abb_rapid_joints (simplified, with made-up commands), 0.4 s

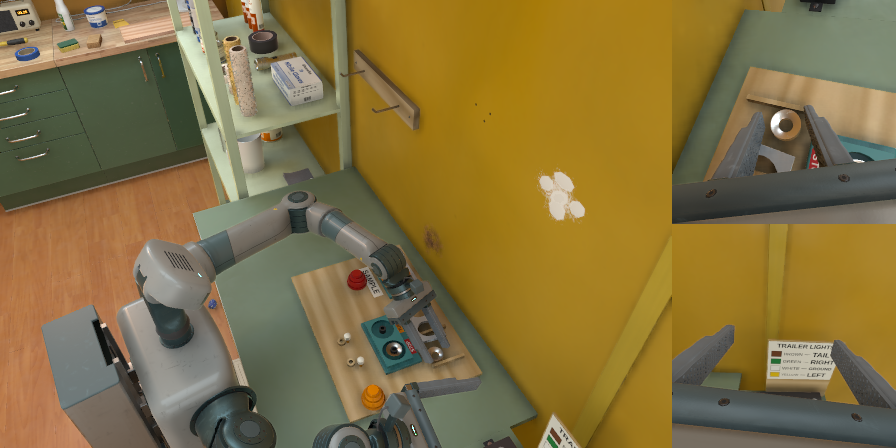R joints 64 113 -16 142 76 -67 -117, 421 -497 1230, 93 -22 -29, -25 -97 -5, 128. L joints 85 15 -82 99 -97 57 5, 597 -175 891, 13 -64 -76, -98 -19 0, 53. Torso joints 562. Base. Camera 27 -756 2064, 35 65 -68, 85 -52 -5
T_ROB_R: MoveAbsJ [64.1,113.5,-16.4,142.0,76.3,-66.7,-117.1], v10, fine, tool0;
T_ROB_R: g_MoveTo 128.0;
T_ROB_L: MoveAbsJ [85.1,15.1,-81.6,99.1,-97.3,57.0,5.2], v10, fine, tool0;
T_ROB_L: g_MoveTo 52.9;
Set_torso [561.6];
Set_base [0.0,0.0,0.0];

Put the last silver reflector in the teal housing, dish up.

T_ROB_R: MoveAbsJ [64.0,113.5,-16.3,141.9,76.4,-66.7,-117.1], v10, fine, tool0;
T_ROB_L: MoveAbsJ [85.0,15.0,-82.0,99.0,-97.4,56.8,5.3], v10, fine, tool0;
T_ROB_L: g_MoveTo 33.9;
Set_base [0.0,0.1,0.0];
